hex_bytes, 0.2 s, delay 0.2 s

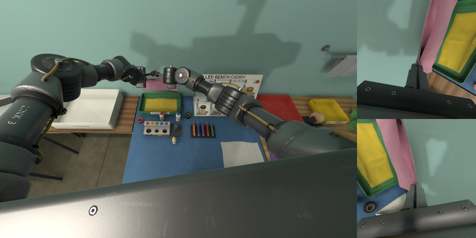R -34 588 639, 2 73 68, 1 -68 73, 3. L -211 586 643, 1 73 68, -2 68 -73, 3. Camera 844, 0 86 51, 100 0 0

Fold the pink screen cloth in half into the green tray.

83786F8647DC8147EFFC17C479886B8128027FFF56
